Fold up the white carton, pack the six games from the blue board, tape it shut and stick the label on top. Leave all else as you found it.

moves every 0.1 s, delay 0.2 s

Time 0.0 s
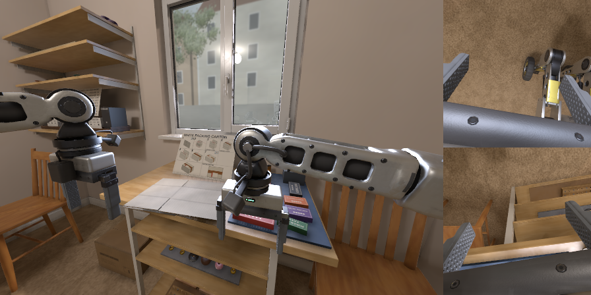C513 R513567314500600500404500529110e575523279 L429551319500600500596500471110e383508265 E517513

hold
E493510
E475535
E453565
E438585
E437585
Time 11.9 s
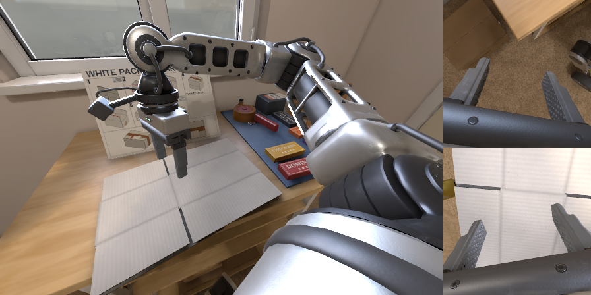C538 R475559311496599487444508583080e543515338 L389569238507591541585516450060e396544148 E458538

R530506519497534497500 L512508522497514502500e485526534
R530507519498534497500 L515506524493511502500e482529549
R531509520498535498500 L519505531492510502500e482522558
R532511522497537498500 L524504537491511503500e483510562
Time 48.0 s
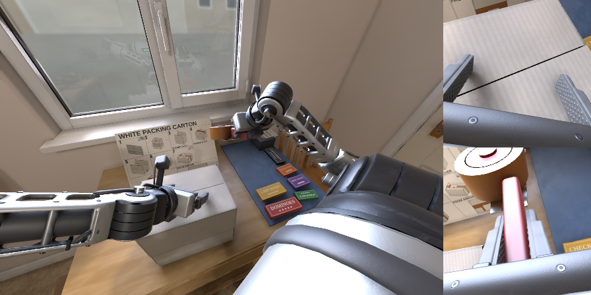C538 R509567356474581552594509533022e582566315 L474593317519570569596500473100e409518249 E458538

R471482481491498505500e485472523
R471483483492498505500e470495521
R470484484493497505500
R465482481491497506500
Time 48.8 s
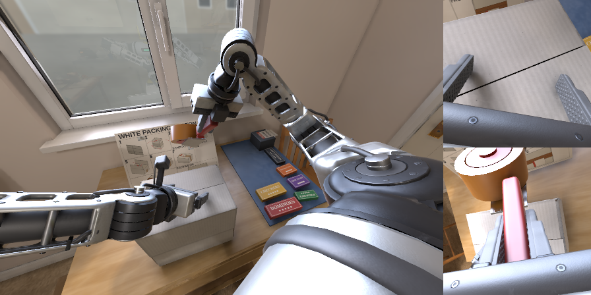C538 R480552338462590522589530533022e554551336 L474593317519570569596500473100e409518249 E458538

R447477467482496510500e469474508
R449479469481496509500e462486503
R451482470481495507500e457496499
R454485470483495500500e450492496
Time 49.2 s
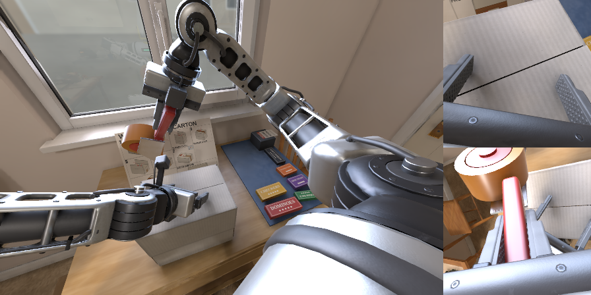C538 R457542323452587494583548528022e537541340 L474593317519570569596500473100e409518249 E458538

R457488470487495486500e441470492
R461490471491494477500e437451484
R467492474494494475500e444450477
R472492478495494477500e448457469
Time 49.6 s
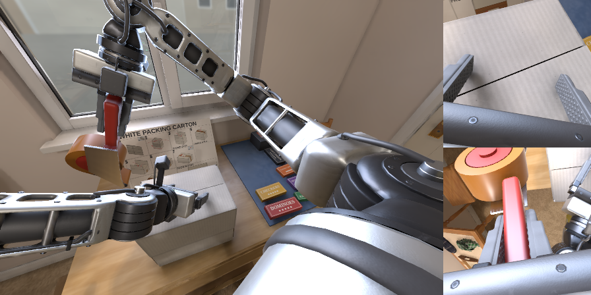C538 R438538310472591471590536526022e512529336 L474593317519570569596500473100e409518249 E458538

R476492482495495480500e453464464
R479494484495496483500e459471461
R487496491497498490500e474482473
R495497498e491493490
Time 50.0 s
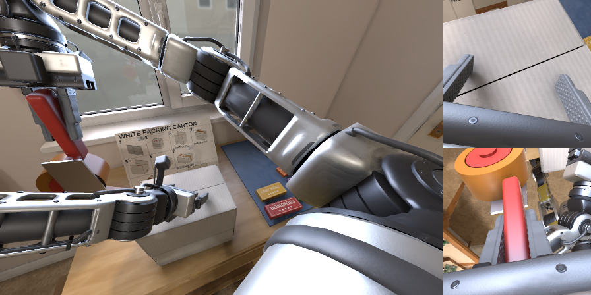C538 R427535301507592462595506532022e490512320 L474593317519570569596500473100e409518249 E458538

Re499499500
hold
R500500501499501500500
hold
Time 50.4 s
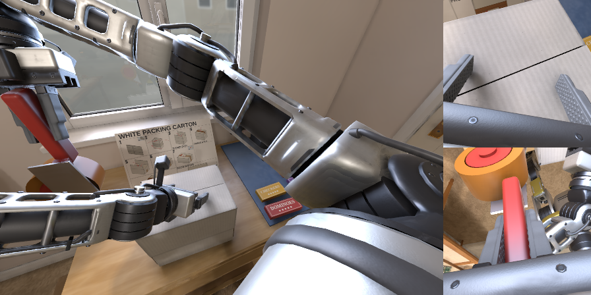C538 R426534300509592462595504532022e488511317 L474593317519570569596500473100e409518249 E458538

R500499501499500500500
hold
hold
hold
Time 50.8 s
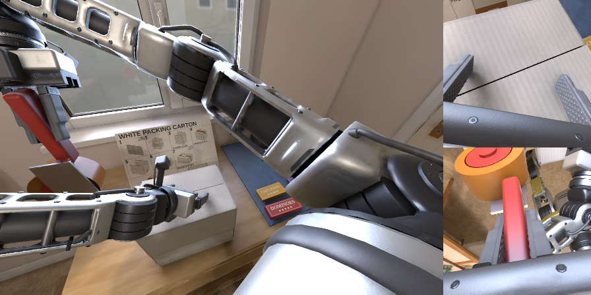C538 R426535300509592461595504532022e488511318 L474593317519570569596500473100e409518249 E458538

hold
hold
R500500501499500500500
hold
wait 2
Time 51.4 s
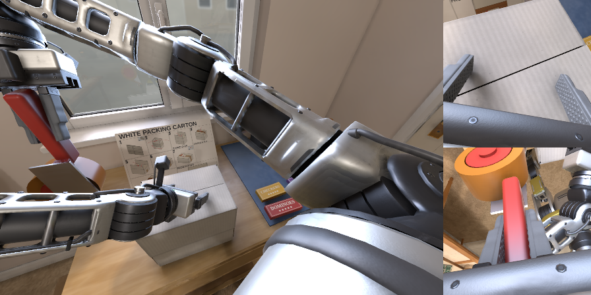C538 R426535300510591460595504532022e488512318 L474593317519570569596500473100e409518249 E458538

R498512499501500499500e503499501
R497526499501501498500e503500503
R497531499500501498500e502504504
R499530500500500498500
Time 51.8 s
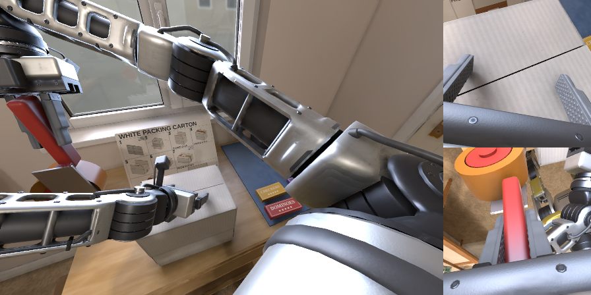C538 R426541299511591461595502531022e488512318 L474593317519570569596500473100e409518249 E458538

R504528501
R508523503
R511513505
R514503505
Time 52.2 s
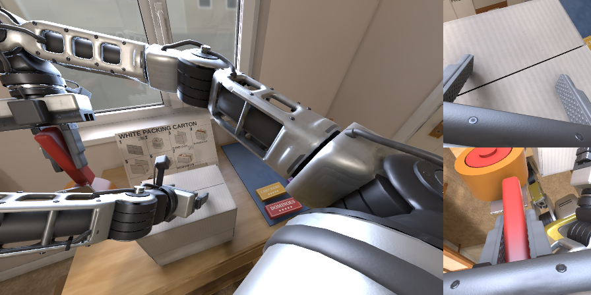C538 R427553299513591461595500531022e491516322 L474593317519570569596500473100e409518249 E458538

R513499505
R513499505
R510498504
R506496503
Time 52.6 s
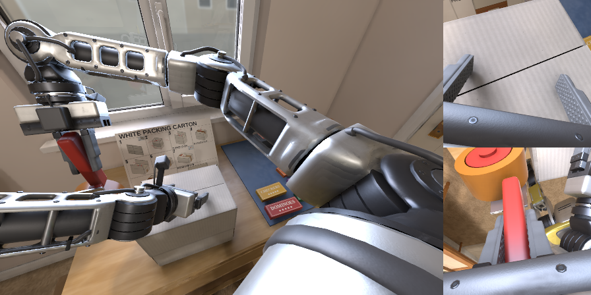C538 R431554301509591460595505531022e498518327 L474593317520570569596500473100e409518249 E458538

R503489501
R502482501
R503476502
R503473502e496480491
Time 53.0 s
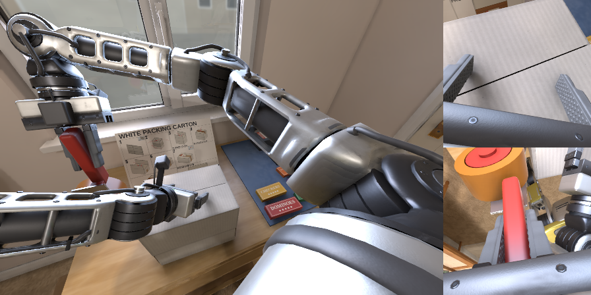C538 R432549301510591460595503531022e497516327 L474593317519570569596500473100e409518249 E458538

R503475502501501497500e497478491
R505479502501501498500e500483494
R508486504501500499500e505489499
R510491505500500502500e511496506
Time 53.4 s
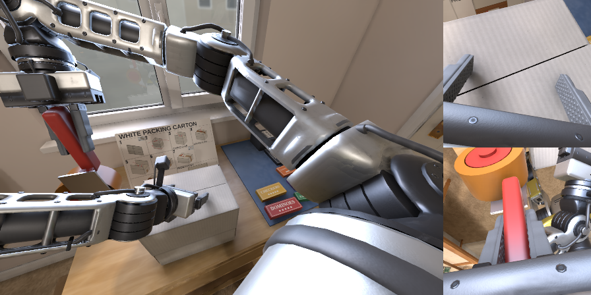C538 R433540302510591460595503531022e497509324 L474593317519570569596500473100e409518249 E458538

R516496506499500504500e521501514
R520499507498500505500e527504517
R514502505498500504500e520504512
R505504503 L500505498
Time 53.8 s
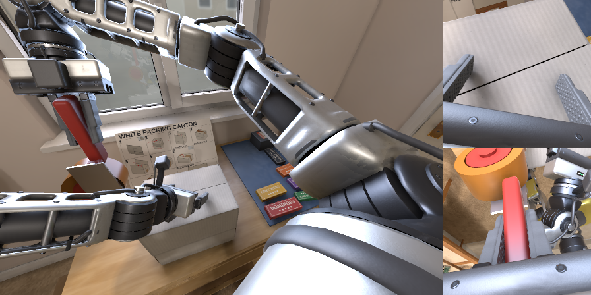C538 R440538304506591460595507531022e506508329 L474593317520570569596500473100e409518249 E458538

R500504501 L500497498
L499489499
L500484500
L501486498500498500480
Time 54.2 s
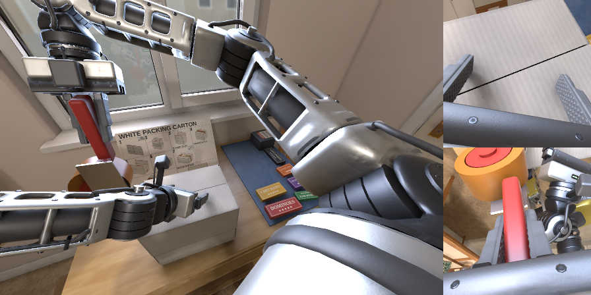C538 R441538304505591459595509530022e508509330 L474590316519571568596500473100e409516249 E458538

L505492487499488500500
L508498474497478500460e514503512
L511501468497474500500e523505518
L510502469498475500500e526506519
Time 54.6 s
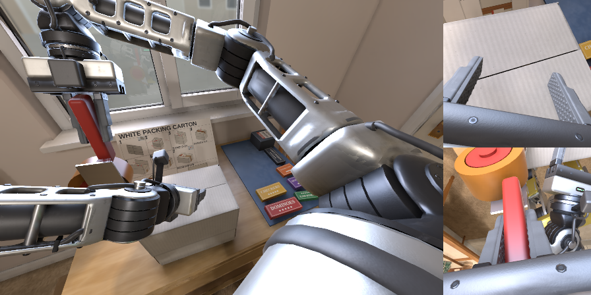C538 R441538304505591459595509530022e508509330 L476587310508572569599499490060e412514250 E458538

L506508481499484500500
L501515494
L499517500
L500514500
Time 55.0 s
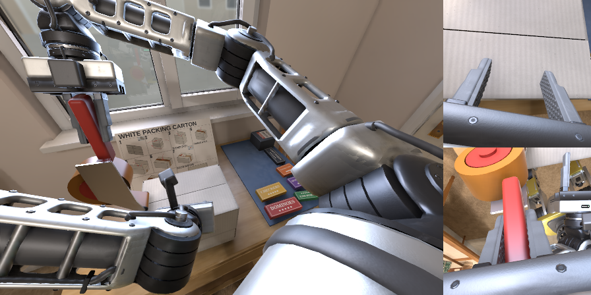C538 R441538304505591459595509530022e508509330 L478592302491573567599500514060e419518256 E458538

L501509500
hold
hold
R525505509498500505500
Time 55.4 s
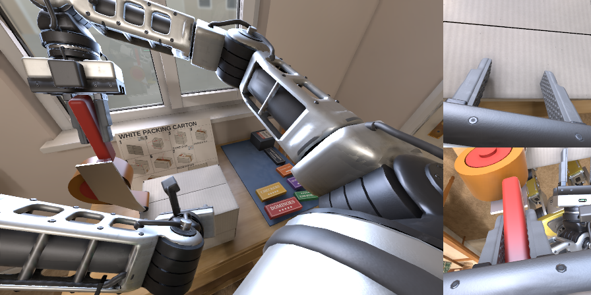C538 R441538304505591459595509530022e508509331 L478593302491572568599500514060e420520257 E458538

R550505517496500511500
R563506522496501512500
R561507521496500511500
R557507519497499509500
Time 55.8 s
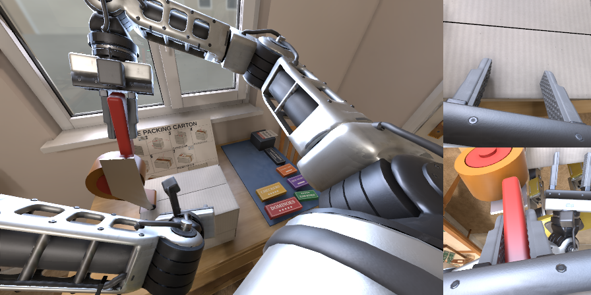C538 R461538310488588454592527529022e531514338 L478593302491572568599500514060e420520257 E458538

R554508518497499507500
R551508517498500506500
R549508517498500505500
R546508516499500503500
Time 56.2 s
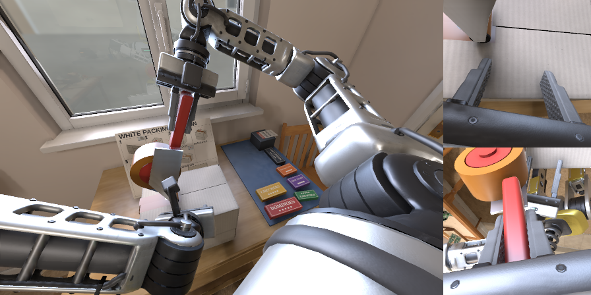C538 R484540318475583450586543527022e560523337 L478593302491572568599500514060e420520257 E458538

R544507515500500502500
R542507514500499501500
R542507514499499501500
R542507515499500502500
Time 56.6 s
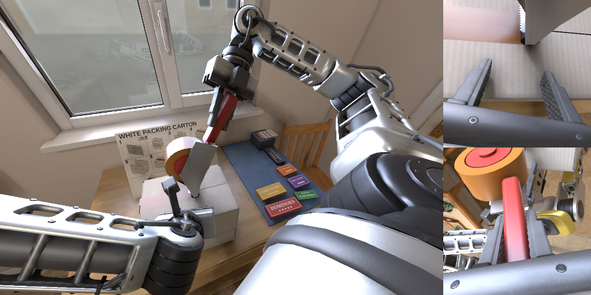C538 R502542323469579448583550526022e579527329 L478593302491572568599500514060e420520257 E458538

R543508515499500502500
R544509515499500503500
R545510515499500504500
R547514516498500507500
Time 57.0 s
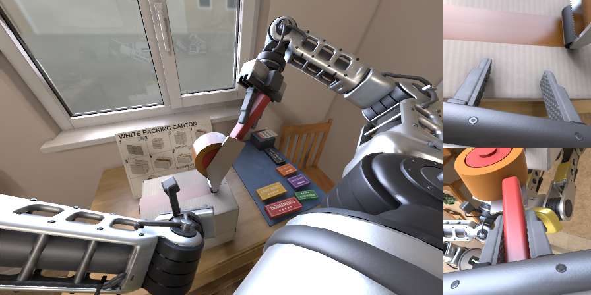C538 R518543328463575446578557525022e592529318 L478593302491572568599500514060e420520257 E458538

R547518516496500510500e520506474 Le499503500
R546522516496500512500
R542527515496500514500
R534530512495500518500
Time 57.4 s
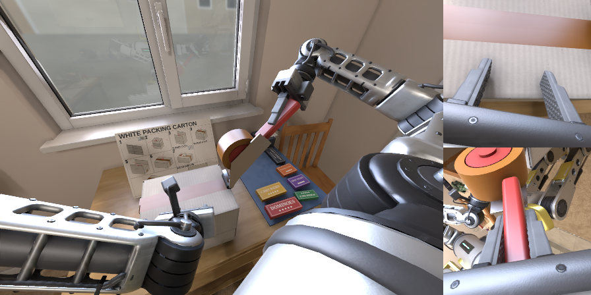C538 R538550335451565442568570521022e601531307 L478593302491572568599500514060e420520257 E458538

R526532509495500519500
R508522503496500513500
R492511498498500506500
R490510497
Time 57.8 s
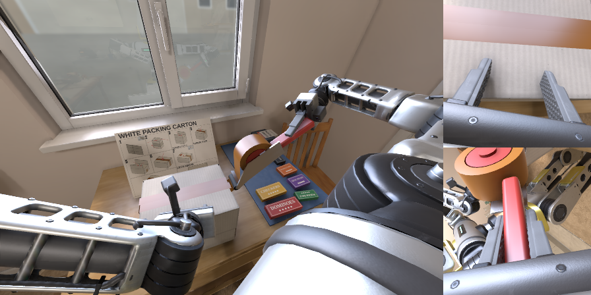C538 R547563338437547438549586515022e603531303 L478593302491572568599500514060e420520257 E458538

R495515499
R497518499
R496516499499500503500
R492505498500500500500
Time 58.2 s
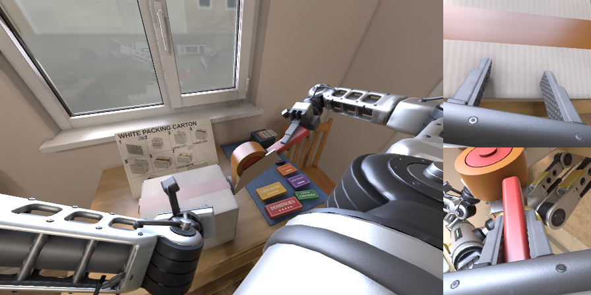C538 R546570337438548438551585516022e602531304 L478593302490572568599500514060e420520257 E458538

R487492496501500496500
R476481493503500489500e501502500 L501505499
R467474490505500484500e497501506
R466471489506499483500e492500513
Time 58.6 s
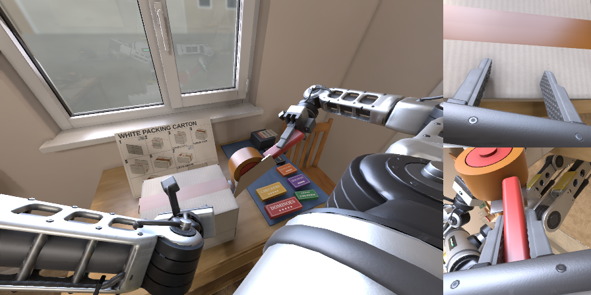C538 R541568336445559440562576519022e602531304 L478593302490572568599500514060e420520257 E458538

R472474491504500486500
R484483495501501493500
R495491499499500499500
R509491503498500504500
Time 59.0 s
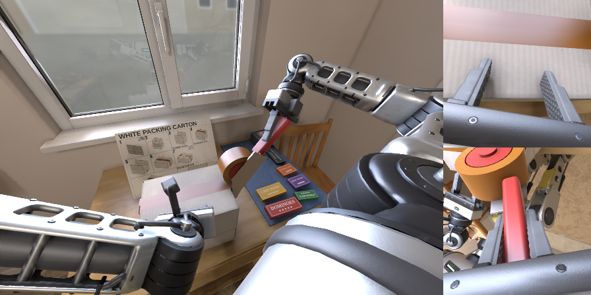C538 R530558332464576446579556525022e598531310 L478593302491572568599500514060e420520257 E458538

R521489507498500507500
R531488510498500507500
R532489511498500506500
R520493507
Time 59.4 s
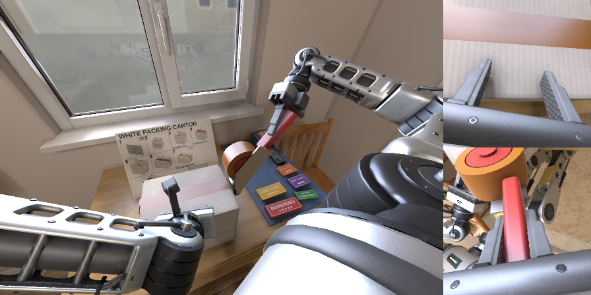C538 R538554335459572444575561524022e600531307 L478593302490572568599500514060e420520257 E458538

hold
R500499501500500501500
hold
R500499500499500502500
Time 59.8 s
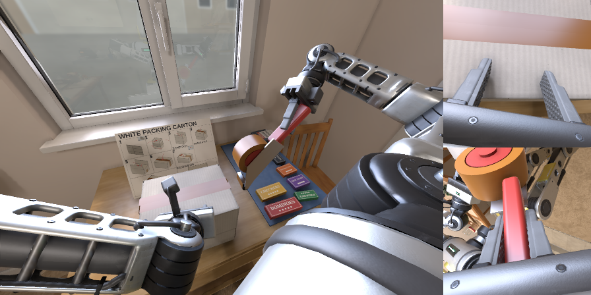C538 R543552336457571444574563524022e601531306 L478593302490572568599500514060e420520257 E458538

R500500500
R500500501e501494498 Le499502500
Re501490497
Re501490497
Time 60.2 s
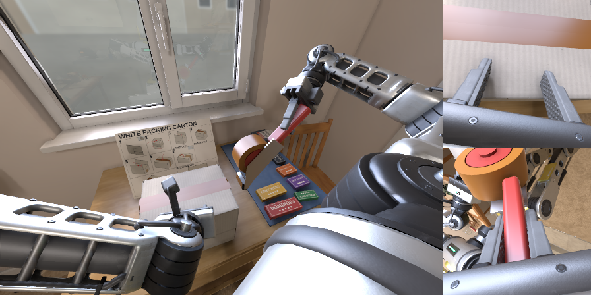C538 R543553336457570444573564523022e601530306 L478593302490572568599500514060e420520257 E458538

Re501490497
Re501487496
hold
Re500490498
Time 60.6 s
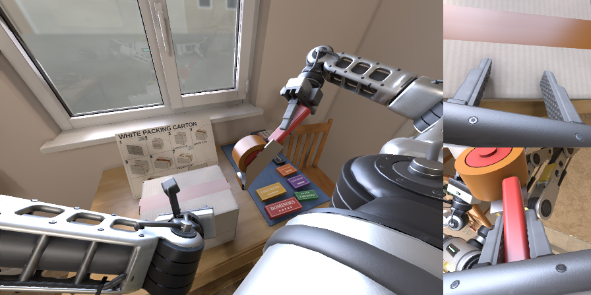C538 R543553336457570444573564523022e601525305 L478594302490572568599500514060e420520257 E458538

Re500486497
Re499484497
Re498484498
Re498483497
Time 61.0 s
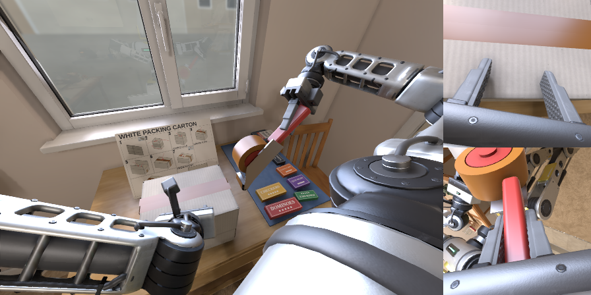C538 R543553336457570443573564524022e601519304 L478593302490572568599500514060e420520257 E458538

Re498484497
Re497483497
Re496482497
Re494479497
